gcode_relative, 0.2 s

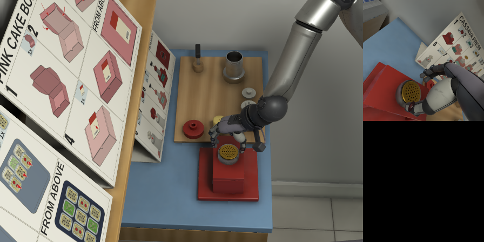R 487 -88 134, 1 0 -100, 90 -43 1, 55, tips 12 5 104, 20 73 106, 6 73 105, -8 34 55. Base. Camera 615 860 1352, -1 -65 -76, -100 7 -4

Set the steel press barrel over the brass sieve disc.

G91 G1 X-4.1 Y-27.7 Z8.2 A0.0 B0.0 C-4.7 S65.1
M100 (thumb) 0.0 -2.6 0.0
M100 (index) 0.0 2.6 0.0
M100 (middle) 0.0 2.4 0.0
